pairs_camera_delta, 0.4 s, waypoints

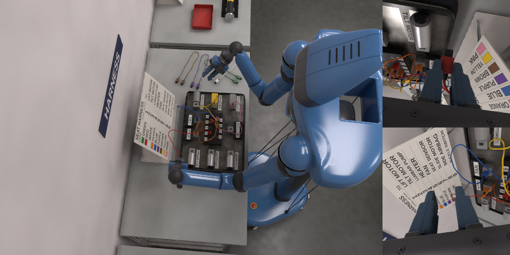R 86 -282 1907, -64 55 54, 77 41 49, 28. L -62 180 1864, 5 -22 97, -100 -8 3, 17. Base. Camera 1986, -4 -40 -91

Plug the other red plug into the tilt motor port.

R: position x=+0 y=+0 z=+1 | L: position x=+59 y=-66 z=+34 rotation rx=+23.8 ry=+3.3 rz=-3.1 grip=-17 | base forward=+0 left=+0 turn_left=+0.0
